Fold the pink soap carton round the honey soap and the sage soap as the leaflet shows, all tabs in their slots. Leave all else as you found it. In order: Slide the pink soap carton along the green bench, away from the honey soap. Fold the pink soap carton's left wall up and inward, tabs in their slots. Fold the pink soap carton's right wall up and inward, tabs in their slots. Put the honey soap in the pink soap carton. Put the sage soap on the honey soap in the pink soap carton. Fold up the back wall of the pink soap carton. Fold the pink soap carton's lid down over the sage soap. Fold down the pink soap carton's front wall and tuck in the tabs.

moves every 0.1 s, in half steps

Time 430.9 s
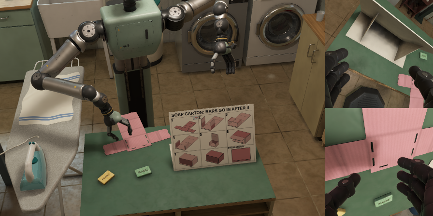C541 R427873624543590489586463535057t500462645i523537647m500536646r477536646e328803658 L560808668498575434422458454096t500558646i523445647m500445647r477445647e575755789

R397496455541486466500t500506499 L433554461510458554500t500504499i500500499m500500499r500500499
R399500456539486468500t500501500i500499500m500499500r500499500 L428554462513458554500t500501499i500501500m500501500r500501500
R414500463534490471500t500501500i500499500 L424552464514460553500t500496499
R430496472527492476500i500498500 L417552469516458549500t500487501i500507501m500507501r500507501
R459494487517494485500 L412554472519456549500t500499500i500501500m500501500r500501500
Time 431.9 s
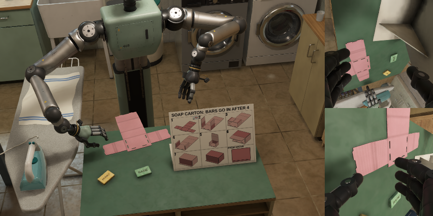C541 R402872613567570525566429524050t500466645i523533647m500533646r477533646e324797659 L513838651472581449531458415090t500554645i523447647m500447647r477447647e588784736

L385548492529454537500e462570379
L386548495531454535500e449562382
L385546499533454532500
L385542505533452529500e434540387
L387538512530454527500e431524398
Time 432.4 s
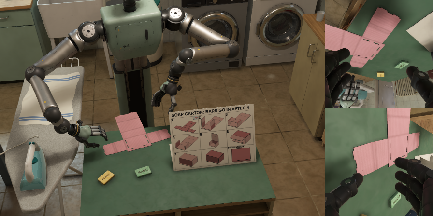C541 R402872613567570525566429523050t500466645i523533647m500533646r477533646e324797660 L481851649465584460573498432090t500554645i523447647m500447647r477447647e574799705

L386538516531454525500e426516401
L387538522531452525500e420516409
L390532524529452521500e414508412
R500498503 L394530532529454521500e406512426
L394528538528452520500e406510431
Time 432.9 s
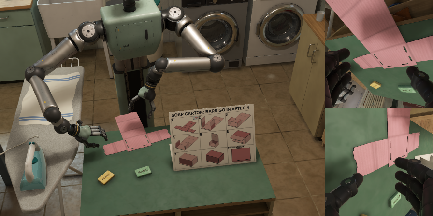C541 R402872613567570525566429523050t500466645i523533647m500533646r477533646e324797660 L453860654462586467591528468090t500554645i523447647m500447647r477447647e551803680

L398526546526452519500e402516443
L399522552525452520500e398510451
L400520560525452520500e393508457
L408516562522454520500e396502467
L437510546516468515500e428500480
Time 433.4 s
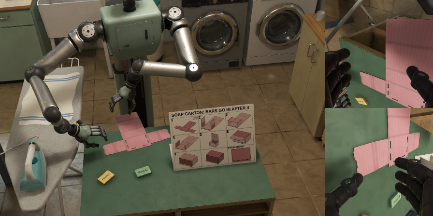C541 R402872613567570525566429523050t500466645i523533647m500533646r477533646e324797660 L422868669459586470584548523090t500554645i523447647m500447647r477447647e522805667

L478502521e474500494
L501498506502498501500e497502500
hold
hold
hold
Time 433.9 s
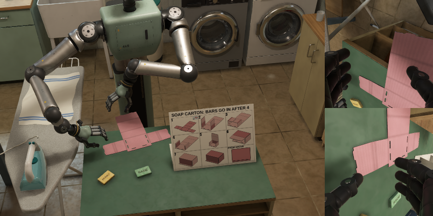C541 R402872613567570525566429524050t500466645i523533647m500533646r477533646e324797660 L419868671458586470582550529090t500554645i523447647m500447647r477447647e518806666

hold
hold
L502498504
hold
L502498504
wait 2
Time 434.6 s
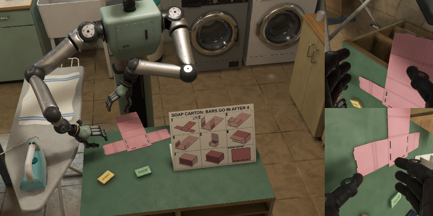C541 R402872613567570525566429523050t500466645i523533647m500533646r477533646e324797660 L419868671458586471582550529090t500554645i523447647m500447647r477447647e518806666

R505516504 L503520503
R507536503 L506542502500498500500
R509544505m500499500 L509552502
R509540505500498500500 L507550503499498502500
R506524505 L505542504
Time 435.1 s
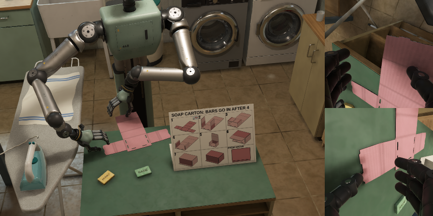C541 R403881614567570526566428524050t500466645i523533647m500533647r477534646e327801658 L420879671459586470581550530090t500554645i523447647m500447647r477447647e522813671

L502534504e514512511
L500530503
R502498504 L500526503
R515498507 L502516504
R527498511
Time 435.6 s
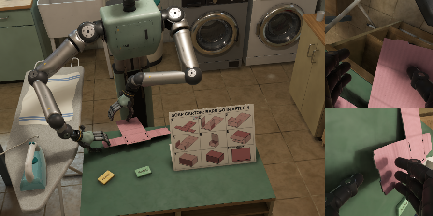C541 R404882614567570526566429524049t500466645i523533647m500533647r477534646e327802658 L420887671459586469581550530090t500554645i523447647m500447647r477447647e525816673

R533496514
R534496515
R534498515
R530498514 L502496501
R518498510 L502480501
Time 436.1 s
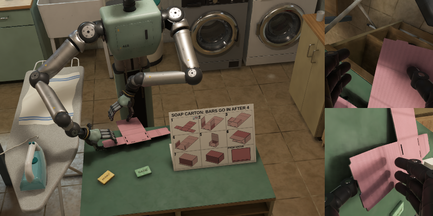C541 R413882617567570526566429524049t500466645i523533647m500533647r477534646e328804658 L420886671459586470581550530090t500554645i523447647m500447647r477447647e525816673

R507498503 L503462500
L506444492
L516438480500500497500e496458473
L540456463496498486500e492446468
L562480452493496474500e483428461
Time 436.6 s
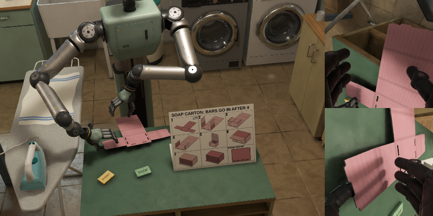C541 R414882618567570526566429524049t500466645i523533647m500533647r477534646e328805658 L425874667462587468583547530090t500554645i523447647m500447647r477447647e524807668

L575498445492494468500e481400454
Rt500502500i500498500m500498500r500498500 L585506440491494467500e474382459
R500502503499500502500t500504500i500495500m500496500r500495500 L590508437489494466500e471382466
R497504503t500505500i500495500m500495500 L589510438491494464500e462394474
R497504503497500503500t500505500i500495500m500495500r500495500 L588510440491494464500e464424484
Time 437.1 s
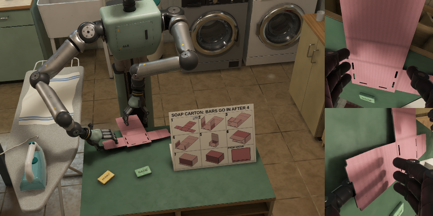C541 R413883618566571525566429524044t500468645i523529647m500530647r477530647e328804658 L447876650491591460592523531090t500554645i523447647m500447647r477447647e517779658

R499506502t500506500i500494500m500494500r500494500 L588510440489494466500e465440489
R499506502499500504500t500505500i500495500m500495500 L581512445491494467500e464462494
R497506500t500505500i500495500m500495500r500495500 L569516453493494471500e471490497
Rt500505500i500495500m500495500r500495500 L544530471494496482500e485516496
Rt500505500i500495500m500495500r500495500 L520540491e494528501
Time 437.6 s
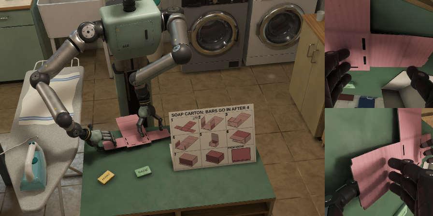C541 R412885617564572525568431525029t500475645i523522647m500522647r477523647e329805658 L467881636517587453594501535090t500554645i523447647m500447647r477447647e510772657

Rt500504499i500498500m500498500r500498500 L507526501
Rt500514495i500493498m500493498r500493498
Rt500523490i500488496m500489496r500489496
L500502503
Rt500491504i500505502m500504502r500504502 Li500501500
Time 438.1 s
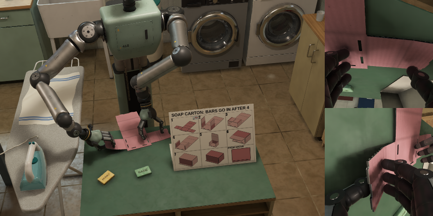C541 R412885617564572525568431525001t500493639i523512644m500512644r477512643e329805658 L468884636517586453594501535090t500554645i523447647m500447647r477447647e510774657

Rt500483507i500508503m500508503
Rt500481507i500508503m500508503r500507503
Rt500487504i500503501m500503501r500503501 Lt500501500
Rr500501500 L500504503
L500508503
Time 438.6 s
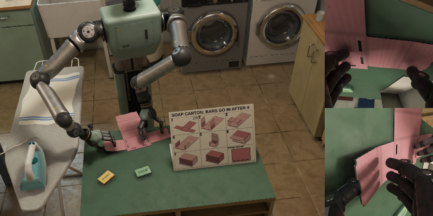C541 R412884617565572525568431525028t500474647i523520647m500519647r477519647e329805658 L468884636517586453594501535090t500554645i523447646m500447647r477447647e510774657

Rt500499500 L502512504
Rt500500499 L502512504
Rt500502499i500499499 L502512504
Rt500503499 L502514504
Rt500504499
